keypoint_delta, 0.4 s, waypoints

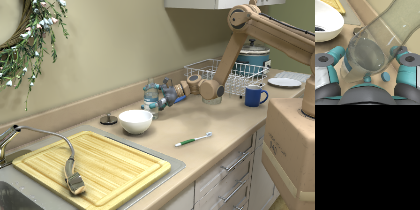R -26 485 1398, -93 34 -11, -11 0 99, 105, tips 0 -63 120, 55 32 120, -55 32 120. Camera 565, 0 34 94, 100 0 0

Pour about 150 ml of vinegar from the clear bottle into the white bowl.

R490509498497499523502499478t500503500i485492500m513492500
